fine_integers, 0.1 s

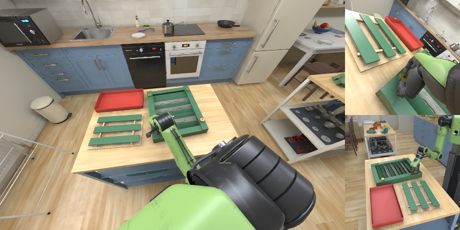R 465 -162 52, 0 0 -100, 100 -2 0, 12, tips 18 28 106, 18 66 108, 6 44 71, -10 41 64. Base. Head -35 52. Camera 112 -43 650, 51 -35 -79, -57 -82 0
46497,-16168,5165,22474,21938,-23,1246,1763,2791,10588,1796,6632,10764,620,4442,7106,-1003,4110,6423,0,0,0,-6093,9061

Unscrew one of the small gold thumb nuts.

46498,-16159,5169,22474,21935,-26,0,1704,3445,10490,1843,5885,10672,617,4452,7054,-1002,4110,6434,0,0,6,-6082,9060
